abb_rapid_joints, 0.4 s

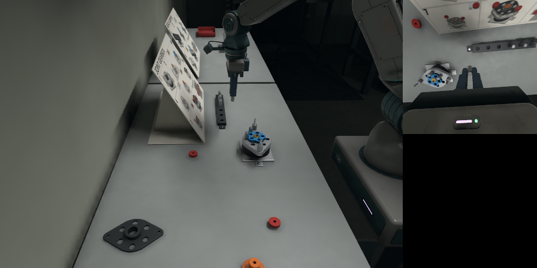R joints 2 29 -38 101 21 57 -49, 490 -254 145, 1 0 -100, 1 -100 0, 10. Torso joints 483. Camera 572 650 563, 2 -84 -55, -100 -2 -1
MoveAbsJ [2.4,28.9,-37.6,101.4,21.3,56.5,-49.0], vmax, fine, tool0;
g_MoveTo 10.4;
Set_torso [482.6];

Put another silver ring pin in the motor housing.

MoveAbsJ [-13.0,19.3,-40.5,115.5,16.9,50.7,-37.4], vmax, fine, tool0;
g_MoveTo 0.4;
